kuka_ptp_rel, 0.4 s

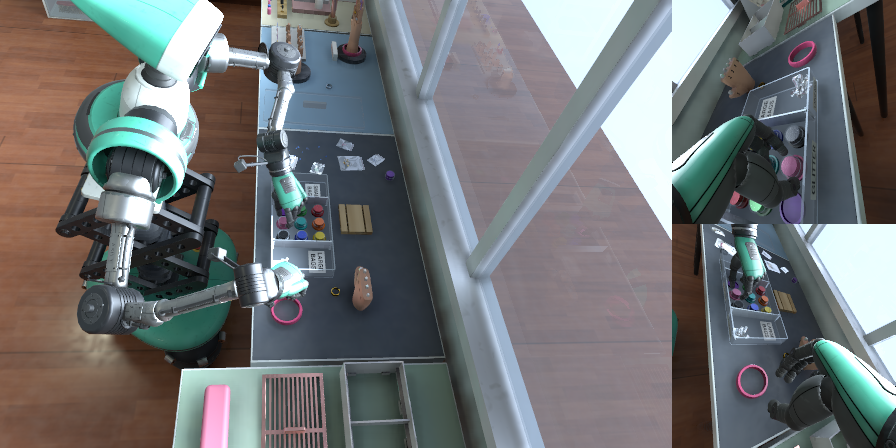R joints 4 60 42 111 98 -100 -42, 401 -417 916, 0 0 -100, 59 81 0, 30, tips 16 24 124, 23 69 125, 6 70 125, -10 40 66, -21 39 60. L joints 91 25 -92 120 50 -62 46, 398 -107 791, 0 0 -100, -56 83 0, 19, tips 15 -23 124, 15 -70 125, 7 -45 63, -10 -43 56, -22 -42 51. Torso joints 152. Base. Camera 398 -930 1827, 11 62 -78, 99 0 14

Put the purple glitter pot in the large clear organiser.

R: PTP_REL {A1 -0.03, A2 -0.05, A3 0.06, A4 0.04, A5 -0.01, A6 -0.03, A7 0.00}
R: GRIP(30.7)
L: PTP_REL {A1 0.74, A2 0.12, A3 0.96, A4 0.59, A5 1.06, A6 -1.12, A7 0.36}
L: GRIP(24.9)
L: SET_thumb({thumb_x -0.1, thumb_y 1.4, thumb_z 0.0})
L: SET_middle({middle_x -1.0, middle_y 1.2, middle_z 8.0})
L: SET_ring({ring_x 0.1, ring_y 2.4, ring_z 7.5})
L: SET_little({little_x 0.1, little_y 2.2, little_z 6.4})
